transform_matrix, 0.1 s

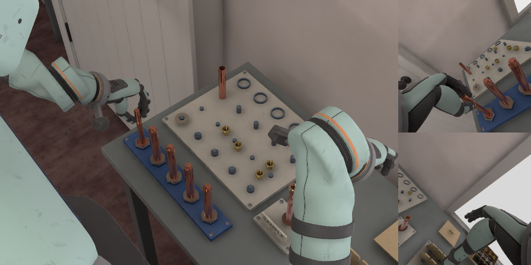R 449 -130 269, 0 0 -100, 100 0 0, 81, tips 13 -10 103, 18 89 104, 3 90 105. L 345 311 97, 13 -4 -99, -98 -14 -12, 9, tips 13 -29 104, 21 -50 105, 6 -50 105. Base. Camera 2 -404 998, 35 52 -78, 80 -61 -4
right matrix: 0.001 1.000 -0.003 0.449 1.000 -0.001 -0.003 -0.130 -0.003 -0.003 -1.000 0.269; gripper: 0.081; thumb: 0.013 -0.010 0.103; index: 0.018 0.089 0.104; middle: 0.003 0.090 0.105
left matrix: 0.137 -0.982 0.131 0.345 -0.989 -0.144 -0.044 0.311 0.063 -0.123 -0.990 0.097; gripper: 0.009; thumb: 0.013 -0.029 0.104; index: 0.021 -0.050 0.105; middle: 0.006 -0.050 0.105
base: 0.000 0.000 0.000

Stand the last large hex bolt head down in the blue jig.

right matrix: 0.001 1.000 -0.002 0.448 1.000 -0.001 -0.002 -0.130 -0.002 -0.002 -1.000 0.269
left matrix: 0.136 -0.982 0.131 0.345 -0.989 -0.143 -0.044 0.312 0.062 -0.124 -0.990 0.116; gripper: 0.021; thumb: 0.013 -0.022 0.104; index: 0.021 -0.058 0.105; middle: 0.005 -0.058 0.105
